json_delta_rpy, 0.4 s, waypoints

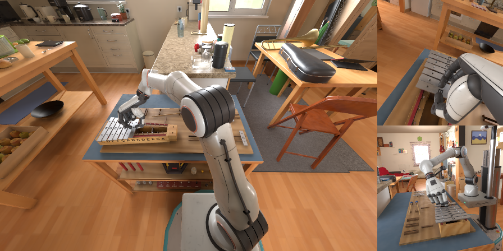R 478 462 815, -32 -2 -95, 4 100 -4, 6, tips 25 47 155, 25 84 157, 9 64 89, -14 61 79, -31 59 72. Base. Head 0 48. Camera 20 158 1348, 67 0 -74, 0 -100 0

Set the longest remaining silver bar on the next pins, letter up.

{"arm": {"position": {"x": 0.1, "y": -0.1, "z": -4.7}, "grip": 0.00, "thumb": {"thumb_x": 0.7, "thumb_y": 5.9, "thumb_z": -2.8}, "index": {"index_x": 0.9, "index_y": -5.2, "index_z": -2.3}, "middle": {"middle_x": 0.0, "middle_y": 0.1, "middle_z": 0.0}, "ring": {"ring_x": -0.7, "ring_y": 0.1, "ring_z": 0.0}, "little": {"little_x": 0.6, "little_y": 0.0, "little_z": 0.1}}, "base": {"forward": 0.0, "left": -0.1, "turn_left": 0.0}, "head": {"pan": 0.1, "tilt": 0.1}}
